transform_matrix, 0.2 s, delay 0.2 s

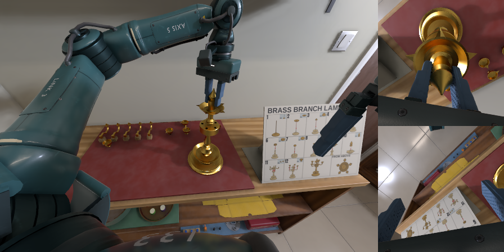R 319 -148 343, 0 0 -100, 0 100 0, 110. L 474 131 308, 0 0 -100, 30 95 0, 26. Base. Head 26 37. Camera 107 38 486, 72 35 -60, 44 -90 0
right matrix: -1.000 0.000 0.000 0.319 0.000 1.000 0.000 -0.148 0.000 0.000 -1.000 0.343; gripper: 0.110
left matrix: -0.952 0.305 0.004 0.474 0.305 0.952 0.004 0.131 -0.003 0.005 -1.000 0.308; gripper: 0.026
base: 0.000 0.000 0.000
head: 0.451 0.649

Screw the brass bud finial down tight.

right matrix: -1.000 0.000 0.000 0.320 0.000 1.000 0.000 -0.148 0.000 0.000 -1.000 0.343
left matrix: -0.751 0.660 0.003 0.473 0.660 0.751 0.004 0.129 0.001 0.005 -1.000 0.308; gripper: 0.000
